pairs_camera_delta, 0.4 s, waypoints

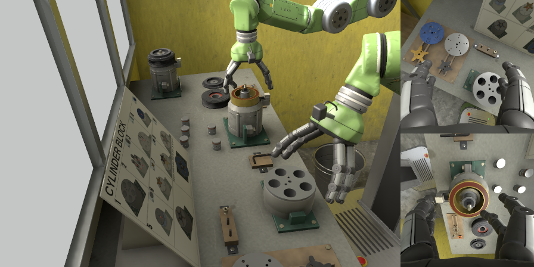R 148 -154 1010, 8 82 57, -99 11 -3, 124, tips 19 -73 147, 18 67 146, -18 34 147, -18 -74 147. L 213 79 628, -42 86 30, -48 -49 72, 126, tips 18 74 147, 18 -74 147, -18 -74 147, -18 74 147. Base. Camera 637, -8 -82 -57

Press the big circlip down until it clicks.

R: position x=+42 y=-2 z=+7 rotation rx=+2.1 ry=+0.9 rz=-1.7 grip=+1 thumb thumb_x=+0 thumb_y=+0 thumb_z=+0 index index_x=+0 index_y=+0 index_z=+0 middle middle_x=+0 middle_y=+0 middle_z=+0 ring ring_x=+0 ring_y=+0 ring_z=+0 | L: position x=+1 y=-1 z=+0 | base forward=+0 left=+0 turn_left=+0.0
